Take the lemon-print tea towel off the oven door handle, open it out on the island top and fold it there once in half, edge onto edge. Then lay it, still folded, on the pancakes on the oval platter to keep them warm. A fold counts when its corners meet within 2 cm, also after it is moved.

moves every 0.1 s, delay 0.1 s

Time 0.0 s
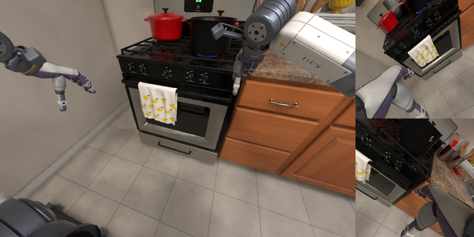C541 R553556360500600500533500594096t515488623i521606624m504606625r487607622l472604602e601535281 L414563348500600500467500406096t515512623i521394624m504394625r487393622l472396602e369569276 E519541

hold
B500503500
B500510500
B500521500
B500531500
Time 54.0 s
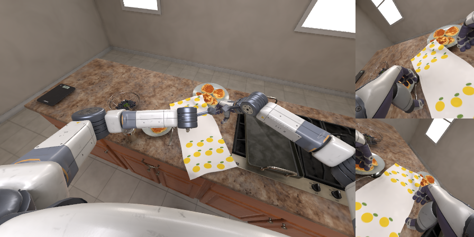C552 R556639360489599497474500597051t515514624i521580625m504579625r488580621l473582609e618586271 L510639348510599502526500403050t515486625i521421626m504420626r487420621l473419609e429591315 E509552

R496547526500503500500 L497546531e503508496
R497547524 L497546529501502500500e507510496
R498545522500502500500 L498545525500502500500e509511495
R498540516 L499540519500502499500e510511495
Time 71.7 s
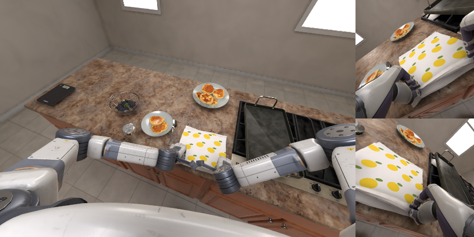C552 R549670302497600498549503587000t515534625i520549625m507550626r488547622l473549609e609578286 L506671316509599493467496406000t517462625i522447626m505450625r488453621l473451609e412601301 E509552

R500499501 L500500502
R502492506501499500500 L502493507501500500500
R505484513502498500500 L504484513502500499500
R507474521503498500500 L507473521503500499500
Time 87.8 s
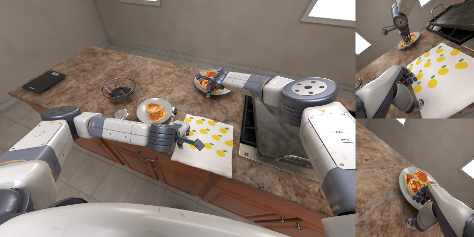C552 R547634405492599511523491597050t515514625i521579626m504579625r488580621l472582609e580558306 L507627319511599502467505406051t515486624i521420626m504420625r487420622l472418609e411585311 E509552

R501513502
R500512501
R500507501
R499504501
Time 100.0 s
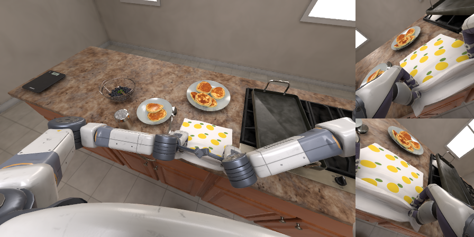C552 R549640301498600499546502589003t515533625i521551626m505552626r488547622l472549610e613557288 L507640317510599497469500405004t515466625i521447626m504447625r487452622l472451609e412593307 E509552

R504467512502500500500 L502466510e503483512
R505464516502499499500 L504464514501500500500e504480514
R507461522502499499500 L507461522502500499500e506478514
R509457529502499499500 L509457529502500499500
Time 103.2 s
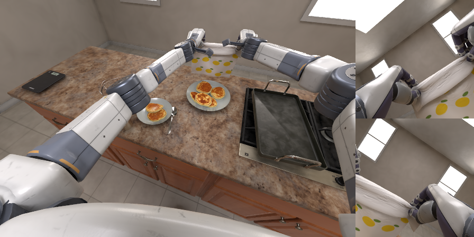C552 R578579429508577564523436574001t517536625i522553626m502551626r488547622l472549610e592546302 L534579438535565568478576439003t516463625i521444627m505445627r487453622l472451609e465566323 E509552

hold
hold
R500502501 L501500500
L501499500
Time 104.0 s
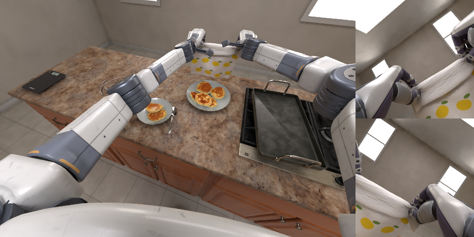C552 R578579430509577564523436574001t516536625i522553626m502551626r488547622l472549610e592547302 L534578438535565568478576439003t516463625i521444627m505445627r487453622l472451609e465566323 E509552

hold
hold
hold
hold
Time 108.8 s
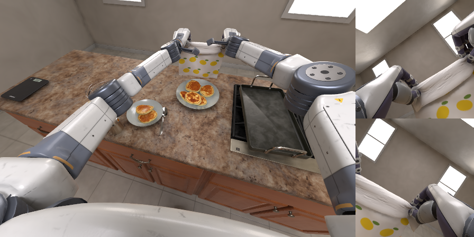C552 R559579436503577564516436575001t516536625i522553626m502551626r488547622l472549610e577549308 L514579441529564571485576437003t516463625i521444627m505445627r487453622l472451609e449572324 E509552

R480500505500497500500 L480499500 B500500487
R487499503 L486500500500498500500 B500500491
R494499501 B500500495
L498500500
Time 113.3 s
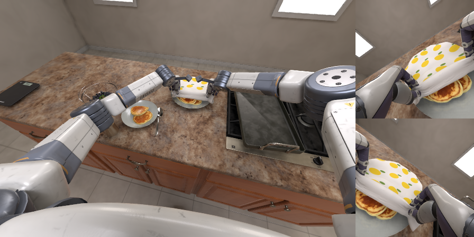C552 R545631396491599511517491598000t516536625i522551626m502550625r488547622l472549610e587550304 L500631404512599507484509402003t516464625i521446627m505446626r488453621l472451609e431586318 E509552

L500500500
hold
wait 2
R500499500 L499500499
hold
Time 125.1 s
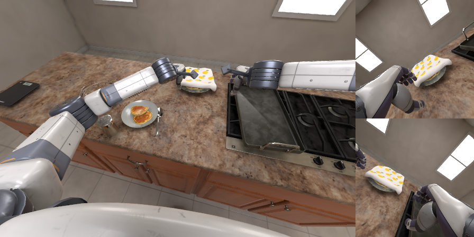C552 R561593366496596527523474594056t515511624i521582625m504582625r488582621l472585609e618526279 L504601390515595528477531408056t515488625i521418626m504417626r487418622l473415610e418581316 E509552

L484477500504501497500
L493488500
L498496501
hold
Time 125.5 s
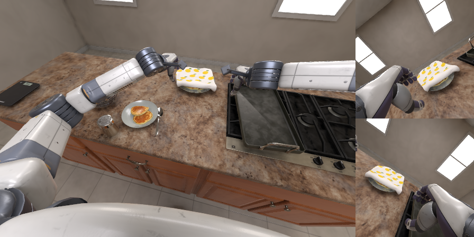C552 R561593366496596527523474594056t515511624i521582625m504582625r488582621l472585609e618526279 L497591390520592534477538410056t515488625i521418626m504417626r487418622l473415610e410577314 E509552

hold
hold
hold
hold
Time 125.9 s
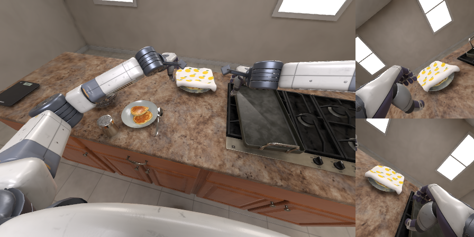C552 R561593366496596527523474594056t515511624i521582625m504582625r488582621l472585609e618526279 L497591390519592534477538410056t515488625i521418626m504417626r487418622l473415610e410577314 E509552

hold
hold
hold
hold
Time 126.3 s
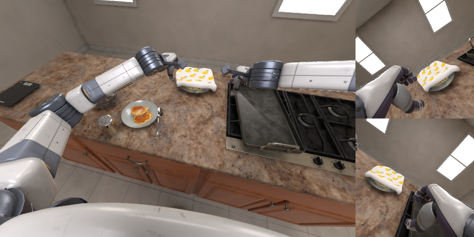C552 R561593366496596527523474594056t515511624i521582625m504582625r488582621l472585609e618526279 L497591390519592534477537410056t515488625i521418626m504417626r487418622l473415610e410577314 E509552

hold
hold
hold
hold
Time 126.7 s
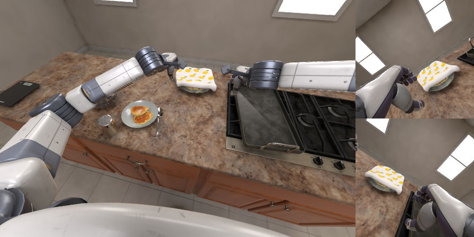C552 R561593366496596527523474594056t515511624i521582625m504582625r488582621l472585609e618526279 L497591390519592534477537410056t515488625i521418626m504417626r487418622l473415610e410577314 E509552

done
